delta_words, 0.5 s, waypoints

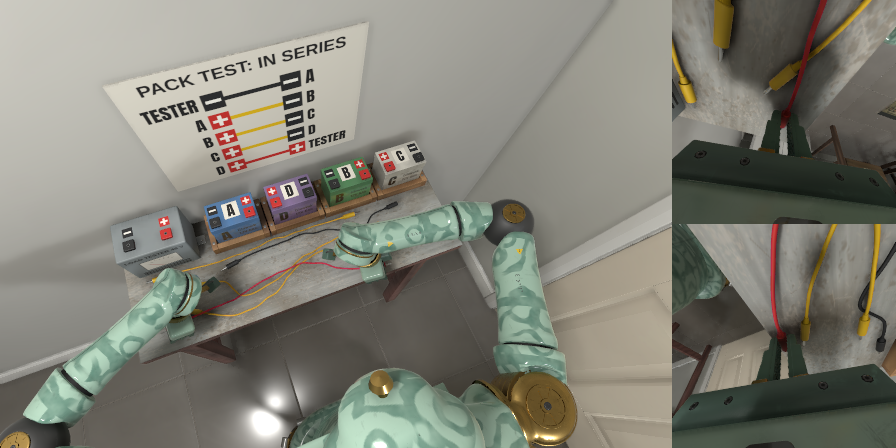R 137 896 281, 35 93 9, -19 -2 98, 11. L -335 897 133, -33 93 -15, 45 1 -89, 11. Base. Camera 922, 3 92 40, 100 -4 0

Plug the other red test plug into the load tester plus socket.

R left 76 up 102 away 32 tipaway 1 cw 9 tipleft 33 close 10 L left 1 up 113 away 47 tipaway 25 ccw 12 tipright 23 close 11 B500500500
